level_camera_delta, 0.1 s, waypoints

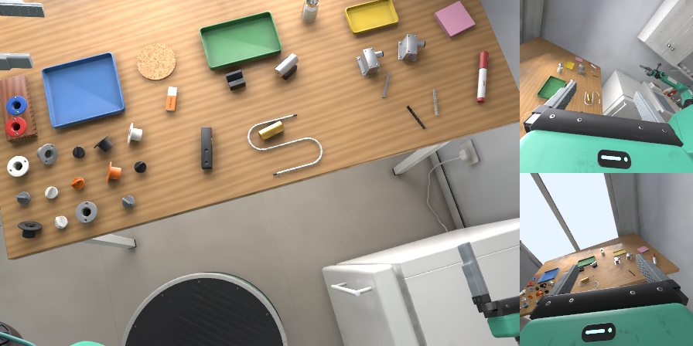R 357 648 32, -19 16 97, 98 12 18, 110. L -351 601 346, 98 18 7, 13 -37 -92, 110. Camera 1023, 0 98 21, 100 0 0

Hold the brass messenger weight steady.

R500514509504503502439 L514509499500500499439
